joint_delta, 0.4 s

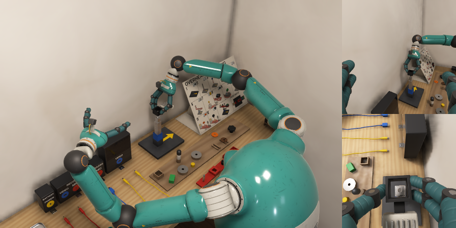R joints 106 42 -78 54 -52 76 -147, 602 -35 240, 0 54 -84, 100 1 0, 30, tips 0 -25 145, 12 23 146, -12 23 146. L joints 57 50 39 93 103 -97 62, 465 343 472, 50 -87 -7, -87 -49 -12, 126, tips 0 75 145, 12 -74 147, -12 -74 147. Torso joints 474. Base. Camera -394 899 1297, 55 -56 -62, -70 -71 2

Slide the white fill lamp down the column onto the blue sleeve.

R475508486546470448525485t500521492i500483494m500484495 B500500500
